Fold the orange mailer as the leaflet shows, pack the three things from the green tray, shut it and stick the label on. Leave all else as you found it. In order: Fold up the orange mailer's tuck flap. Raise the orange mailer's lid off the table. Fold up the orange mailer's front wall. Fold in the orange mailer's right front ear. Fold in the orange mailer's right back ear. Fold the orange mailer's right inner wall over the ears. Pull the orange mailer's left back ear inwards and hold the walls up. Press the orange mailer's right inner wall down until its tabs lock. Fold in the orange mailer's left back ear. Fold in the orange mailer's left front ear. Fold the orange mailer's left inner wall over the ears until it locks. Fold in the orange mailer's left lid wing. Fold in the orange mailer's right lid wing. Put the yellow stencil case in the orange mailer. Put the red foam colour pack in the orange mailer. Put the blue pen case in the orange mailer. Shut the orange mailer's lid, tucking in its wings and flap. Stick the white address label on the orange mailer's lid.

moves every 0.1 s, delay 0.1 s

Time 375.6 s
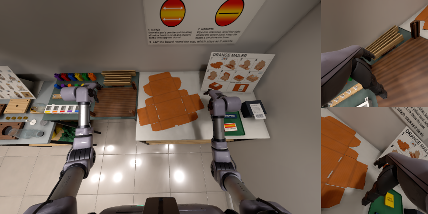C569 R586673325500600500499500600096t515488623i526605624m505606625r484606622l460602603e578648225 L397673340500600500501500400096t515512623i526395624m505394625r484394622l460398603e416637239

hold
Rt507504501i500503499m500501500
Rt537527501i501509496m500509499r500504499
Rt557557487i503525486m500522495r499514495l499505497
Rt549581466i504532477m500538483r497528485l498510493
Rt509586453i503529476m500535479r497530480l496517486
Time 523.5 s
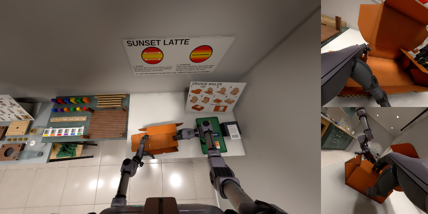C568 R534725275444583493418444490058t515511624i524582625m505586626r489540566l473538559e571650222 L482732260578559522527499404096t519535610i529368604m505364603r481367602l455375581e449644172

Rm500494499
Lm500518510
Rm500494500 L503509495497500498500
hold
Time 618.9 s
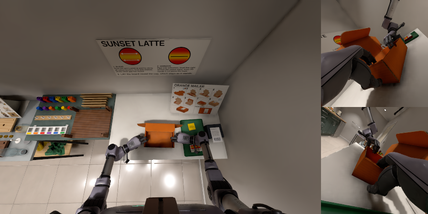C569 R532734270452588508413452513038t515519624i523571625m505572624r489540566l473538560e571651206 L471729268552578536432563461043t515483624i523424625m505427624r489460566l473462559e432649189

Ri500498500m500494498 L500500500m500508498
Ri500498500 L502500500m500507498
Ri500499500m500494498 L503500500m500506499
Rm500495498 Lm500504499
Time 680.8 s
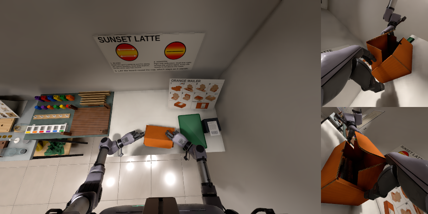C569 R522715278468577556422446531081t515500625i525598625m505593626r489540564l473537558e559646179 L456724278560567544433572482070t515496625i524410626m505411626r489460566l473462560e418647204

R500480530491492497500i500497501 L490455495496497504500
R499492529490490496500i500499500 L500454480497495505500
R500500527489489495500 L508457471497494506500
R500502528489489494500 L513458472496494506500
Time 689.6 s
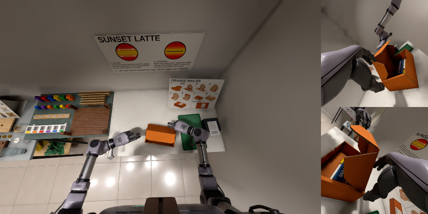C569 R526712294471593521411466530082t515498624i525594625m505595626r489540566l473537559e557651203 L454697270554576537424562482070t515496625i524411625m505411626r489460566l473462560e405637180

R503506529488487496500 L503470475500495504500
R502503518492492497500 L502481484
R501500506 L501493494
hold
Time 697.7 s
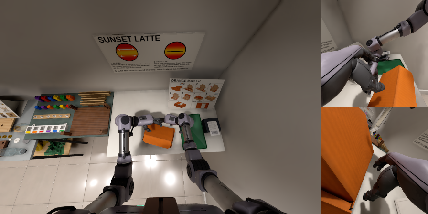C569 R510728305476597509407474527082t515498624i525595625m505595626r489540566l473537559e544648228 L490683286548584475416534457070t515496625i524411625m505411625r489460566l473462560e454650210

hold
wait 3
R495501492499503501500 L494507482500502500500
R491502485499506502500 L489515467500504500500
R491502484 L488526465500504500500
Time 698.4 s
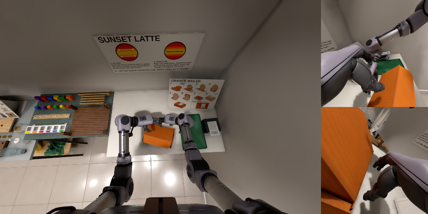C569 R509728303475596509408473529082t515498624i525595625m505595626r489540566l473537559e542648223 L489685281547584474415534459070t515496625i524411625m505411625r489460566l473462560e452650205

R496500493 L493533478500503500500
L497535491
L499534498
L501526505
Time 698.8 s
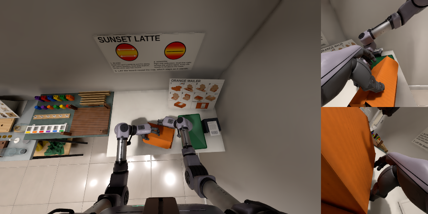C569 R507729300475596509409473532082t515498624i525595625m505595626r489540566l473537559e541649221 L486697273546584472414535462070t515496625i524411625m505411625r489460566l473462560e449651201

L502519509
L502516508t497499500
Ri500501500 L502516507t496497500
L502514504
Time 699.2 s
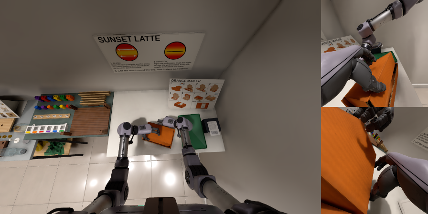C569 R507729300475596510409473532082t515498624i525594625m505595626r489540566l473537559e541649221 L486708275546584472414534462074t519499624i524411625m505411625r489460566l473462560e448651207

R498501497 L501512502t493494500
Ri500504500 L502507502t492492500
L502502503t491491500
Ri500505500 Lt490490500
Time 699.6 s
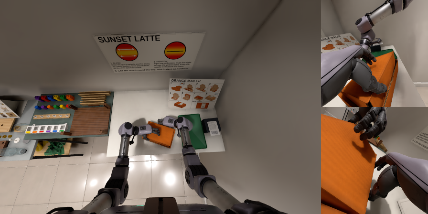C569 R507729301475596510409473533081t515498624i525592626m505595626r489540566l473537559e541649222 L486712275545584472414533461075t520501624i524411625m505411625r489460566l473462560e448651208

Ri501506499 Lt490489500
Lt489489500
Lt489488500
Ri501506498 Lt489488500
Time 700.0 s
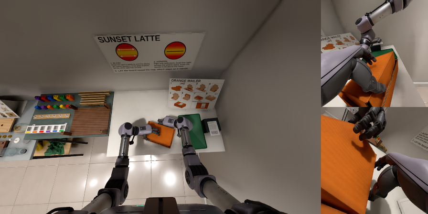C569 R507729301475596510410473533081t515498624i525593626m505595626r489540566l473537559e541649222 L486712275545585472414533461074t518500624i524411625m505411625r489460566l473462560e448651207

Ri501507498 L503499505t490487500
Lt490486500
Ri501508498
Lt490485500
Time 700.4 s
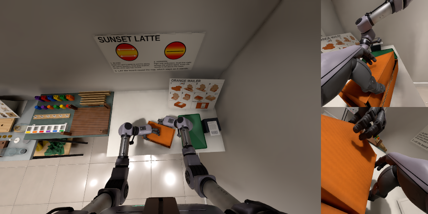C569 R507729301475596510410473533081t515498624i525593626m505595626r489540566l473537559e542649222 L486712275545585472414533461074t516499624i524411625m505411625r489460566l473462560e448651207

Ri501508498 Lt491484500
Ri501509499
Lt491484500
R497501495499498501500 Lt491483500
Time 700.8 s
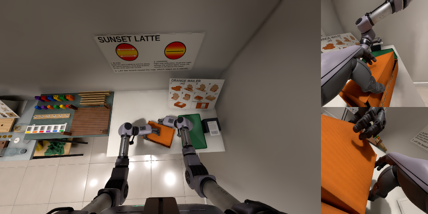C569 R508729301475596510410473533082t515498624i525594626m505595626r489540566l473537559e542649222 L486712275545585472414533461073t515498624i524411625m505411625r489460566l473462560e448651207

hold
Ri501509498 Lt492483500
Lt492483500
hold
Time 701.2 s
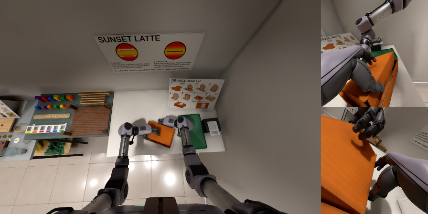C569 R508729301474596510410473534082t515498624i525594625m505595626r489540566l473537559e542649222 L486712275545585472414533461071t514496624i524411625m505411625r489460566l473462560e448651207

Ri501509497 Lt492483500
hold
Lt493483500
Ri501510498
R496500495500498500500 L502499500501505499500
R496500496 L499500495501508499500
R496499497 L498503496501507498500
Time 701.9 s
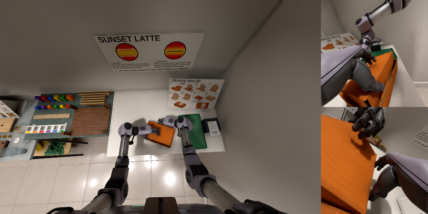C569 R508729301475596510410473534082t515498624i525595625m505595626r489540566l473537559e542649222 L485712274544585471413533464067t513493625i524411625m505411625r489460566l473462560e448651208

R497498498501498500500 L500507499
R498498499 L500508499t496493499
L500507498t497497499
Ri501505499 L499506495500501500500t498499499
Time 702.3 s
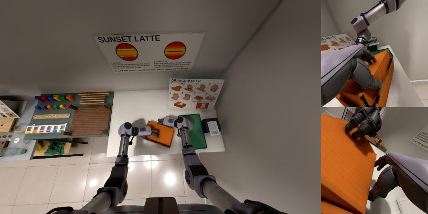C569 R508728301475596510410473533084t515498624i525598625m505595626r489540566l473537559e541649221 L484715272544584470412534467060t512485625i524411625m505410625r489460566l473462560e447651208

Ri500504499 L498506492t498502499
Ri500502500 L498505493t499503500
Ri500499500 Lt500504500m500503501
R500500500500500500500i500498500 Lt501504500m500504501
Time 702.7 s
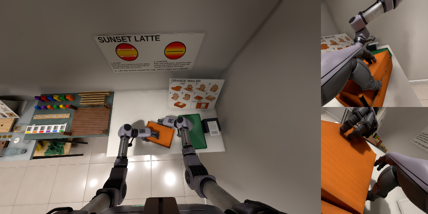C569 R507728301475596510409473533085t515498624i526601624m505595626r489540566l473537559e541649221 L484717269544584470412535467064t511489624i524411625m505408625r489460566l473462560e446651207

Ri500497500 L500500499t502505500
Ri500497501 Lt503505500m500504500
Ri500497501
Ri500497501 Lt502502500
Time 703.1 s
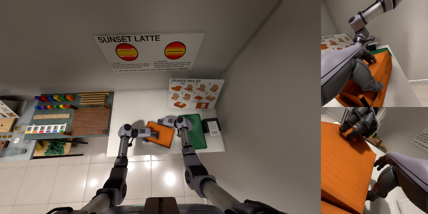C569 R507728301475596510409473533084t515498624i525598625m505595626r489540566l473537559e541649221 L484717269544584470412534468069t514494624i524411625m505409626r489460566l473462560e446651207

Lt501502500i500499500
L499501498t501505500i500496500m500499500
L497502496t500508500i501492500m500495500
L496502495t500509500i501492500m500491500
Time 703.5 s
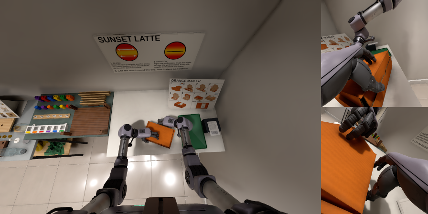C569 R507728301475596510409473533083t515498624i525595626m505595626r489540566l473537559e541649221 L483717269544584469412534468075t515498624i525408625m505408626r489460566l473462560e446651207

L497503495m500492499
L498507496i500498500m500494499
L499512497m500498500
L499514498
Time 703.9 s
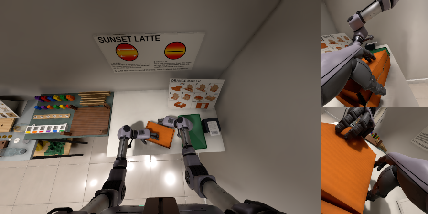C569 R507728301475596510409473533082t515498624i525595626m505595626r489540566l473537559e541649221 L482719267544584469412534468092t515506624i525401625m505398625r489460566l473462560e445651206

L500513498m500502501
L499512498m500503500
L500510498m500504500
L500506499
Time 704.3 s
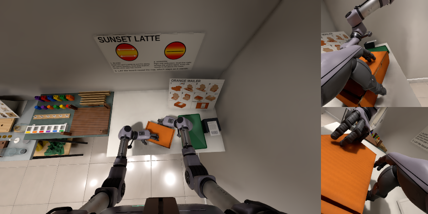C569 R507728301475596510409473533082t515498624i525595626m505595626r489540566l473537559e541649221 L482724266544584469412535468092t515506624i525401625m505397625r489460566l473462560e444651208

Lm500505501
Lm500505501
L499501499
Lm500506501
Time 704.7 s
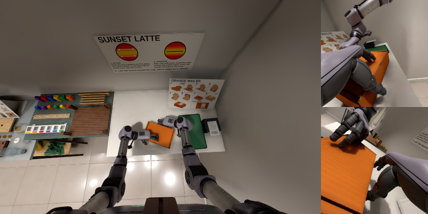C569 R507728301475596510409473533082t515498624i525595626m505595626r489540566l473537559e541649221 L482725266544584470412535468091t515506624i525401625m505398625r489460566l473462560e444651209

hold
Lm500506501
R503494500500501500500t500502500i500498500m500498500 L499495500
R513478501499504500500t500506500i499495500m500494500 L495478500502500500500m500505500
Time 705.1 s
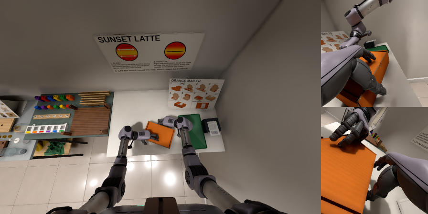C569 R508727301475596510410473533082t515498624i525595626m505595626r489540566l473537559e541649221 L482724266544584469412534468089t515506624i525401625m505403626r489460566l473462560e444651209

R523464498499506501500t500509500i499492500m500491500 L489463501505499499500m500499500
R528459490500507501500t500510500i499490500m500490500 L479463504510498498500m500497500
R528462481502508501500t500511500i499489500m500490500 L472470507514497496500
R525469472503512501500t500511500i499489500m500489500 L467475508516496496500m500498499
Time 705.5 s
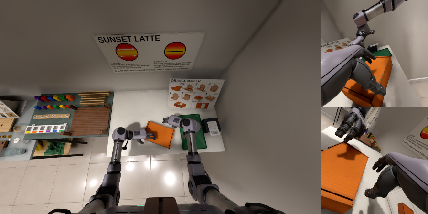C569 R519711297475596514414472542058t515510625i524583626m505583626r489540566l473537559e546650206 L473710269547587483413541471090t515506624i525401625m505402626r489460566l473462560e435650198

R524475465503516501500t500510500i499489500m500489500 L467477508516496496500
R521479462503518501500t500509500i499490500m500493500 L467478508516497495500
R519482463504519501500t500508500i500495500m500495500 L467479509517497495500
R517484465504519501500t500503500i500497500m500496500 L467481509517496496500
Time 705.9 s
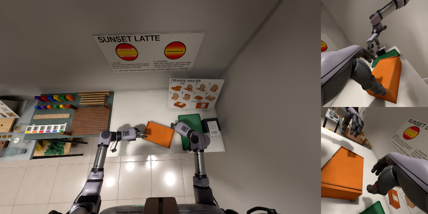C569 R528701282479595524428468561035t515522625i523571626m505572626r489540566l473537559e547646180 L459700273552585506418552478090t515506624i525401625m505401625r489460566l473462560e416645193

R518485463504519501500t500499500i500498500m500499500 L466481509517496496500
R517485464504519501500t500506499i500495499m500496499r500500499l500500499 L466481509517496496500
R515487469504517500500t500502500i500499500m500499500r500501500l500500501 L470483509515497496500
R508493483502509500500r500501500l500500501 L484491505508498498500
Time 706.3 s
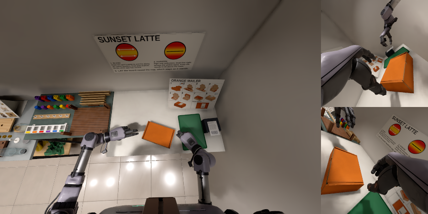C569 R535694268486593534447463576027t515526624i522567625m505568625r489540566l473537559e544635158 L446692278556578528421561487090t515506624i525401625m505401625r489460566l473462560e398636191

R504498495501503500500r500500501 L496497503503499499500
Ri500501500r500499500
Rl500500499
hold
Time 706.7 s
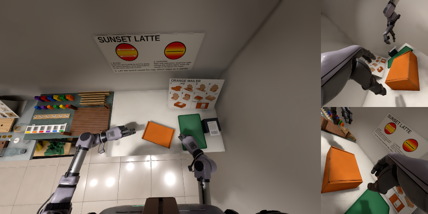C569 R536694267486592536449463577030t515525625i522569626m505569626r489540566l473537560e544633156 L445691278556577530422562488090t515506624i525401625m505401625r489460566l473462560e397635191

hold
R503497504499501500500 L498497502498495501500
R508493510 L496492505495489502500
R510490513499501500500 L494489506493485503500
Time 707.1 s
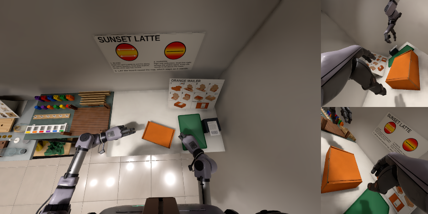C569 R537693268487593535450463578030t515525625i522569625m505569626r489540566l473537559e544634157 L444690279554578531422560483090t515506624i525401625m505401625r489460566l473462560e396635190

R511490514498502500500 L495488506493484503500
R511490514498502501500 L495488506493484503500
R512490514499502501500 L495488507493484503500
R512489513499502500500 L495488507494484503500
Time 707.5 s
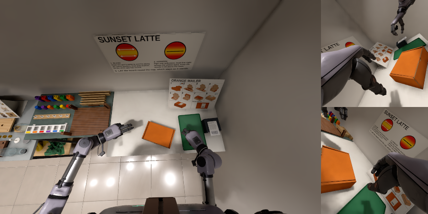C569 R543688274486593533452465580030t515525625i522569625m505569626r489540566l473537559e551638162 L441685282541585533427553456090t515506624i525401625m505401625r489460566l473462560e392630182

R511490513498502500500 L494487507494483504500
R511490514498502500500 L495487507493483504500
R512489514498502500500 L496488508493484503500
R511490513499502501500 L495489508494484503500
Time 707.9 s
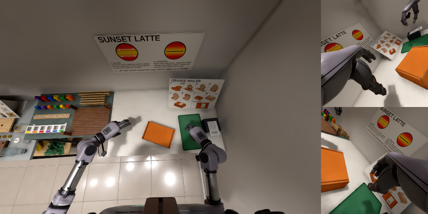C569 R548683280487594531455467583030t515525625i522569625m505569626r489540566l473537559e557640166 L438680285529590533438544435090t515506624i525401625m505401625r489460566l473462560e397631177

R511490514499502501500 L494488508494483504500
R512490513498502500500 L495489507493484504500
R511490514 L494488508493484504500
R511490514499502500500 L494488509493483504500
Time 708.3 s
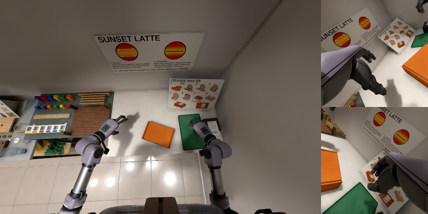C569 R552680285487595529457468584030t515525625i522569625m505569626r489540566l473537559e563642170 L436675288518594530452535420090t515506624i525401625m505401625r489460566l473462560e406635175

R512490513498502501500 L495489508493483504500
R508493509 L496493505495488503500
hold
L498500500499499501500
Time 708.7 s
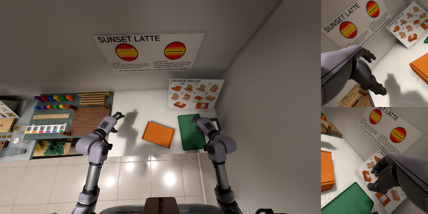C569 R556676290487595528459469586030t515525625i522569625m505569626r489540566l473537559e571643176 L433671291509596525468527409090t515506624i525401625m505401625r489460566l473462560e419642177

hold
hold
B501501496
R500500500 B503503486
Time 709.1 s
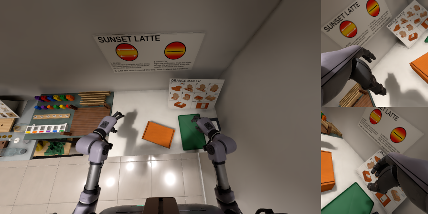C569 R556676289487595528459469586030t515525625i522569625m505569626r489540566l473537559e571643176 L433671291509597525468526409090t515506624i525401625m505401625r489460566l473462560e420643178

B506505472
B509507459
B512509448
B514511438
